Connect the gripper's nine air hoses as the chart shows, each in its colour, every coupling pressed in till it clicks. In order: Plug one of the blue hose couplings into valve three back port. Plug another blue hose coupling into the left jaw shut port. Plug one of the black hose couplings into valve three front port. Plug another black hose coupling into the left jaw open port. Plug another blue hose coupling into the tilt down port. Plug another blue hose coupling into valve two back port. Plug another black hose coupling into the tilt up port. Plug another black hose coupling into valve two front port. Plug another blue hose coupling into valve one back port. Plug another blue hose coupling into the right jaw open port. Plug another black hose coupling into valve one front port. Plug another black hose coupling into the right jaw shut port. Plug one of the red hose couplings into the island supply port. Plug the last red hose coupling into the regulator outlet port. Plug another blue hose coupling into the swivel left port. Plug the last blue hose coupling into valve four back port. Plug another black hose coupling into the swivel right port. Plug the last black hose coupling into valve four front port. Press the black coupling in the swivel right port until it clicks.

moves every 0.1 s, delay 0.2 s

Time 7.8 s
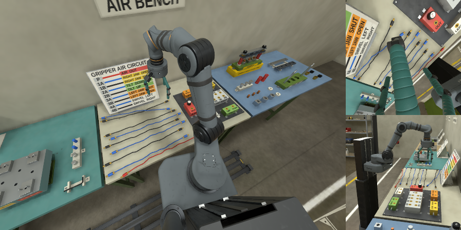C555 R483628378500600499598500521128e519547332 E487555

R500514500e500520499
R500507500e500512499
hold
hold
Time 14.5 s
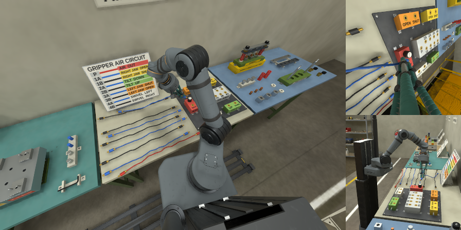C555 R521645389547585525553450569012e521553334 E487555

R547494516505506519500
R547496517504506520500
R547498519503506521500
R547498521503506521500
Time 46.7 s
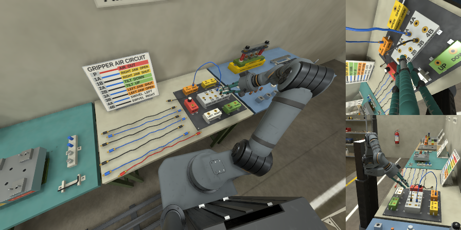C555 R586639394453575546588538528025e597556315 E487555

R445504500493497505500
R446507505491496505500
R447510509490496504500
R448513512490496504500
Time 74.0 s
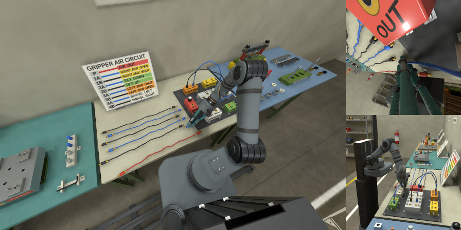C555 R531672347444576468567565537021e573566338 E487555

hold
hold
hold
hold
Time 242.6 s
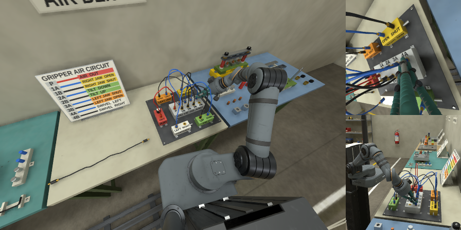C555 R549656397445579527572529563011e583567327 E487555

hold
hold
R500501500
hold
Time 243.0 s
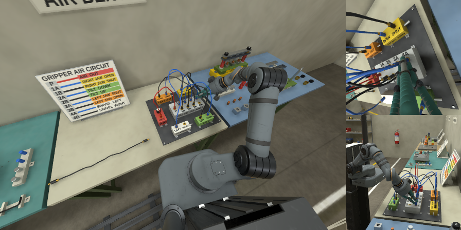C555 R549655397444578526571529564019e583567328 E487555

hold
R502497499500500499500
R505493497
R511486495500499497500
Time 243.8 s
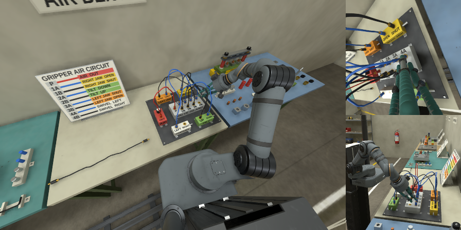C555 R553649395447581526571526565025e584563324 E487555

R526465488499496493500
R526464488499496492500
R525464488500496492500
R519463486499497492500
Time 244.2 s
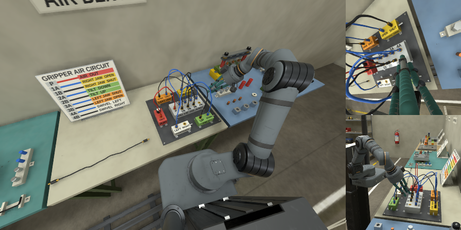C555 R566632389455586523570518569025e585556317 E487555

R509463483498498493500
R494462481498498494500
R481461478498498495500
R473461476497499495500
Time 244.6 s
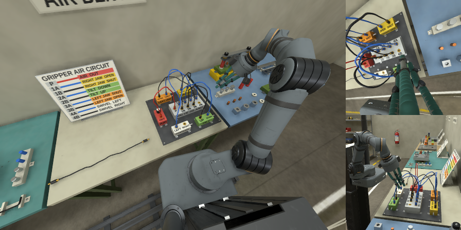C555 R572616382464591521569511571025e584550311 E487555

R469461475497499495500
R466466474497499494500
R462473472497498493500
R457484472497497492500
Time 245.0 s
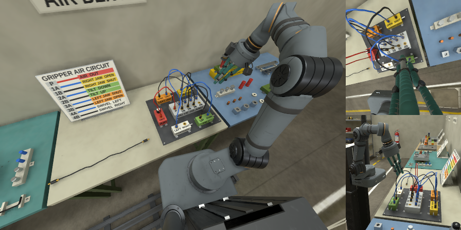C555 R561600372471594519569507572025e576544302 E487555

R454495472498496490500
R452505473499494489500
R452512474499494490500
R454518475499494490500
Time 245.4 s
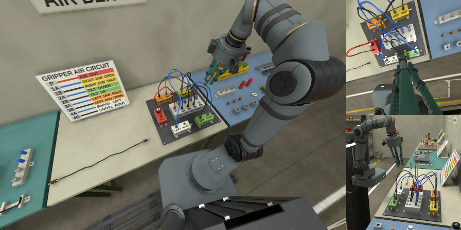C555 R545594361482597516567500574025e569541295 E487555

R456523477499494490500
R456526478499494490500
R457528479500493490500
R458530480500493490500e468505515
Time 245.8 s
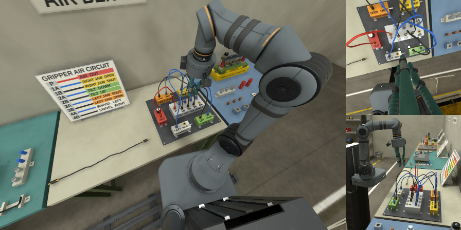C555 R523603349499599515559489580025e563540295 E487555

R459530480500494490500
R460530478500494491500
R458529480500494491500
R458530481500494490500
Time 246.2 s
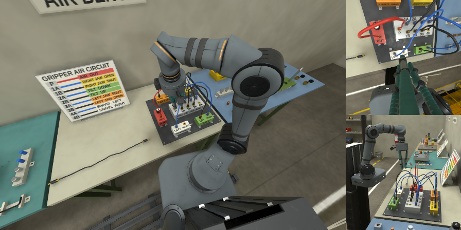C555 R505616341515598516548479585025e549542303 E487555

R459530479500494490500
R459529479500493490500
R459529480500493490500
R459530481500494491500
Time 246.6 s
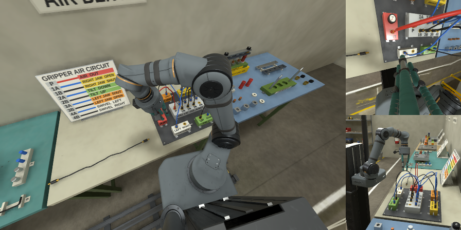C555 R490627333527594518538472588025e526547307 E487555

R459530481500494491500
R460529481500494490500
R459529481501494490500
R459529481501493491500e441536486
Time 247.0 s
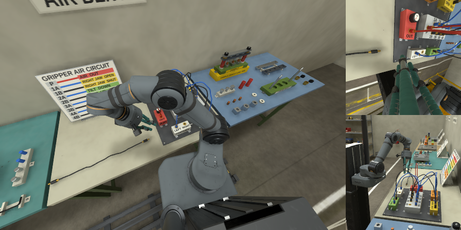C555 R470641324542588522523467592025e499558307 E487555

R460530480500493490500e442540484
R466532484500493489500
R473534488501492487500
R483532493501492486500
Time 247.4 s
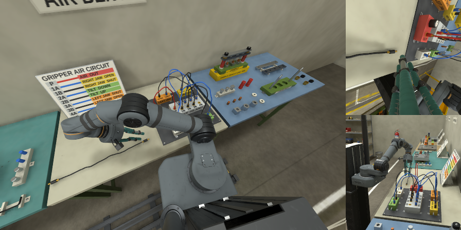C555 R453654315554580527508463593025e471574301 E487555

R492526497500494488500
R498516500500496493500
R501507501
R501501501500499500500
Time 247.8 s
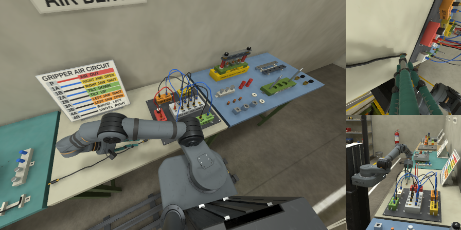C555 R447667313566567533492463592025e451590295 E487555

hold
hold
hold
hold
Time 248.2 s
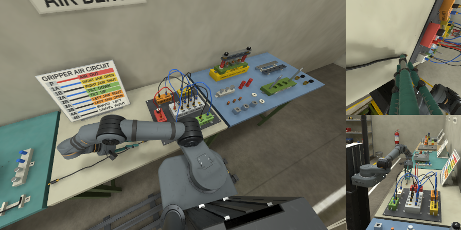C555 R447667313566567534490463592025e449592294 E487555

R505503502500500501495
R509506504499501501500
R513509507
R513510507500501501500
R510511505
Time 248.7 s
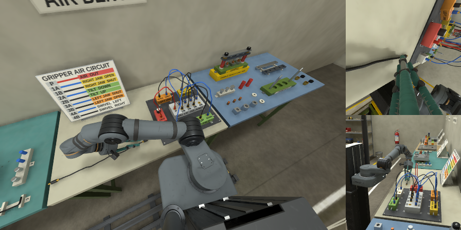C555 R449669314566567533491463592020e452592295 E487555

R507510503
R504507502
R501505501
hold
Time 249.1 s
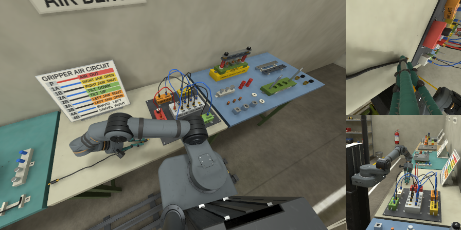C555 R453673316566568533492463592020e455593297 E487555

R500501500
R500501500499500500490
R500501500499500500490
R500501500500500500490
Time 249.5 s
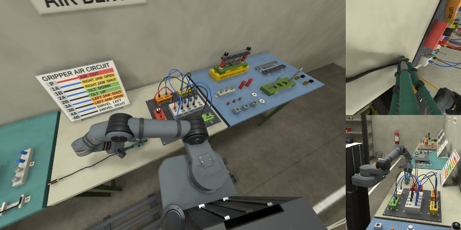C555 R453674316566568533492463592020e455594297 E487555

R500500500500500500486
hold
hold
hold
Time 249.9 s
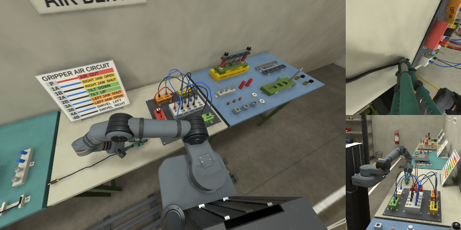C555 R454675316566568533492463593012e455594297 E487555

hold
hold
hold
R503493502
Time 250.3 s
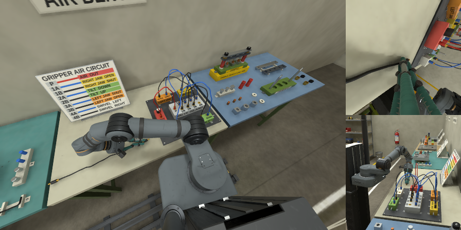C555 R454675316566568532492464593012e455594297 E487555

R507485503
R512476504
R515469506501501500500
R518464506500501501500e523471506
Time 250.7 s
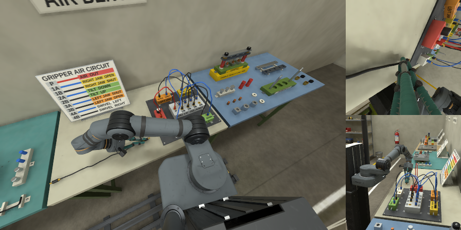C555 R456670317565568532492464593012e457591298 E487555

R522464505499501501500e530470507
R531468501498502503500
R538474496496503506500
R544481492495503509500
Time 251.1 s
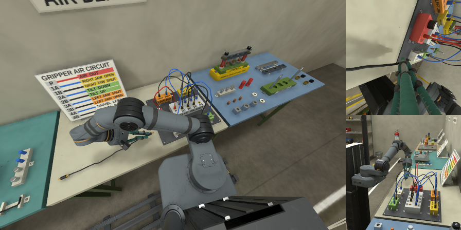C555 R464655319563571531494464593012e468578300 E487555

R547485490493503510500
R549486489493504511500
R549486489493505512500
R549487491492505513500
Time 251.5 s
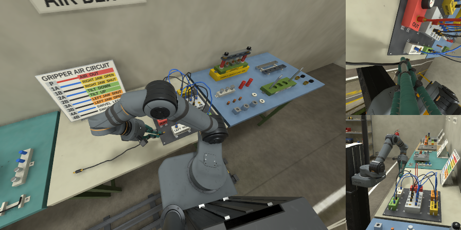C555 R483647316553581523502471596012e493563302 E487555

R549488495492505515500e579466500
R547490503493507519500e586468500
R544492510494509522500e591475495
R539495517495510523500
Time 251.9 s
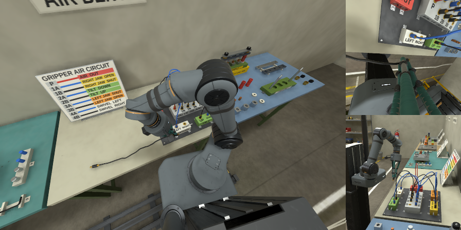C555 R505642313534593511514483598011e526548301 E487555

R532498522497510523500
R524501527499510523500
R519503530500511523500
R517503533501512523500
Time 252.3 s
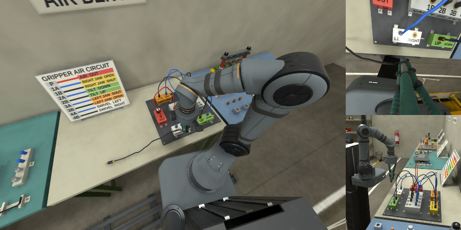C555 R520641321500600502532498595012e562540294 E487555

R516504533501511523500
R513507530500511523500
R508511527500511523500
R500515520499509522500e508511527
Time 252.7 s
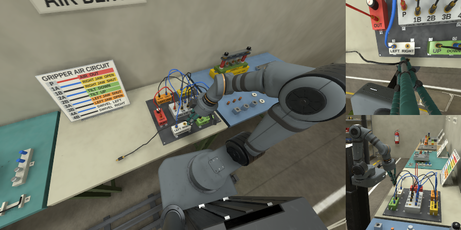C555 R527643334465594505545513588012e570540286 E487555

R492517512499507520500
R488515505499505516500
R489512503499504511500
R492507500499502506500
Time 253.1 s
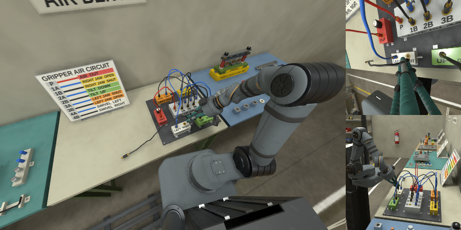C555 R526649342439579510550529582012e573544297 E487555

hold
hold
R499500500
hold
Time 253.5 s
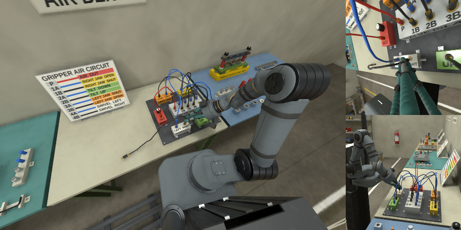C555 R524651343433574511550533580012e574548302 E487555

hold
hold
hold
R499501500500500502500
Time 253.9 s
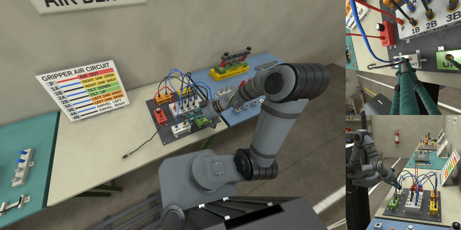C555 R524651343433574511550533580012e574548302 E487555

R499501500500500504500
R500502500501500505500
R500502500501500505500
R500503499501500503500
